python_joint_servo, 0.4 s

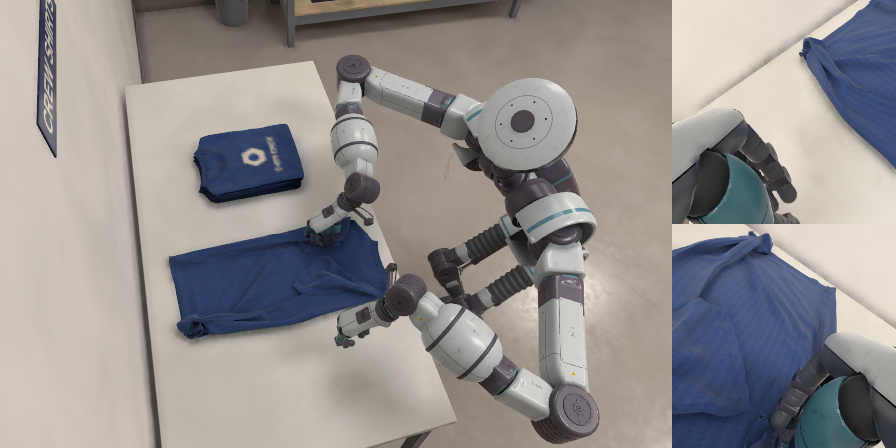R joints 126 49 -98 130 -132 82 -91, 656 -109 24, -1 0 -100, 100 -6 0, 0, tips 22 51 151, 29 70 154, 6 69 153. L joints 119 68 -74 125 66 -81 56, 678 273 128, -7 0 -100, -100 1 7, 12, tips 21 -42 153, 30 -74 154, 6 -74 154. Torso joints 291. Base. Camera 980 808 1509, -21 -53 -82, -96 29 6
right.servo_j([2.198, 0.857, -1.704, 2.267, -2.296, 1.437, -1.588])
right.gripper.move(0.000)
right.move_thumb(0.022, 0.051, 0.151)
right.move_index(0.029, 0.070, 0.154)
right.move_middle(0.006, 0.069, 0.153)
left.servo_j([2.070, 1.179, -1.285, 2.176, 1.153, -1.414, 0.983])
left.gripper.move(0.012)
left.move_thumb(0.021, -0.042, 0.153)
left.move_index(0.030, -0.074, 0.154)
left.move_middle(0.006, -0.074, 0.154)
torso.move(0.291)
base.move(0.000, 0.000, 0.000)

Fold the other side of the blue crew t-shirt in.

right.servo_j([2.231, 0.835, -1.697, 2.262, -2.257, 1.453, -1.583])
right.move_thumb(0.023, 0.064, 0.146)
right.move_index(0.029, 0.059, 0.150)
right.move_middle(0.006, 0.065, 0.151)
left.move_index(0.030, -0.075, 0.155)
left.move_middle(0.006, -0.075, 0.155)
